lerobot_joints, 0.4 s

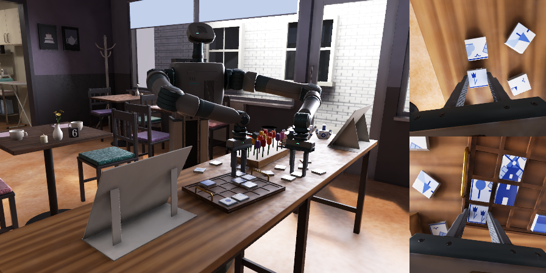R joints 84 9 -107 98 -99 74 71, 519 52 769, 0 0 -100, 35 -94 0, 51. L joints 77 53 -97 100 79 -74 -13, 586 341 758, 0 0 -100, -88 -47 0, 51. Torso joints 667. Base. Camera 1804 -590 1276, -91 33 -23, 34 94 1
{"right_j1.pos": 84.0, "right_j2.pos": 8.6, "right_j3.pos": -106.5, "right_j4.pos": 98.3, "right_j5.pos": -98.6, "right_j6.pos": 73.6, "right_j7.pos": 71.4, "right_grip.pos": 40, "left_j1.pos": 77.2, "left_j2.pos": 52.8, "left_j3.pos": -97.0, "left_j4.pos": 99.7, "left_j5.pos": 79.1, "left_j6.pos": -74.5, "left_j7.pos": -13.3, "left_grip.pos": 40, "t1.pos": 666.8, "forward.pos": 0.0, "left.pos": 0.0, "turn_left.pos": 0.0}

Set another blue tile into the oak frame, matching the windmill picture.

{"right_j1.pos": 83.9, "right_j2.pos": 8.7, "right_j3.pos": -106.8, "right_j4.pos": 98.3, "right_j5.pos": -99.2, "right_j6.pos": 73.3, "right_j7.pos": 71.5, "right_grip.pos": 52, "left_j1.pos": 77.2, "left_j2.pos": 52.9, "left_j3.pos": -97.0, "left_j4.pos": 99.7, "left_j5.pos": 79.0, "left_j6.pos": -74.4, "left_j7.pos": -13.3, "left_grip.pos": 33, "t1.pos": 666.5, "forward.pos": 0.1, "left.pos": -0.1, "turn_left.pos": 0.0}
